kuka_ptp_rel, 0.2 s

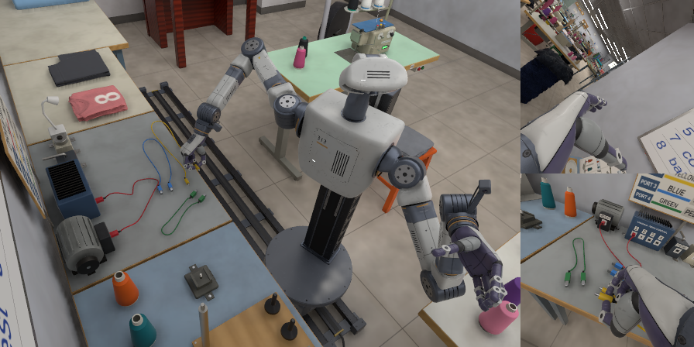R joints 72 124 -100 130 82 -23 33, 317 -453 856, 11 34 -93, 95 -31 0, 1, tips 17 34 106, 19 57 108, 7 44 65, -10 41 58, -21 40 53. L joints 30 44 30 143 23 -89 114, 448 433 1268, 96 -23 13, -24 -97 1, 96, tips 15 12 123, 21 -106 124, 4 -106 125, -13 -107 122, -28 -104 102. Torso joints 620. Base. Camera 984 300 1851, -58 -39 -71, -62 78 8

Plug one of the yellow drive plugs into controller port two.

R: GRIP(0.0)
R: SET_middle({middle_x 0.0, middle_y 1.0, middle_z -0.5})
R: SET_ring({ring_x -0.4, ring_y 1.0, ring_z -1.1})
R: SET_little({little_x -0.5, little_y 1.1, little_z -0.5})
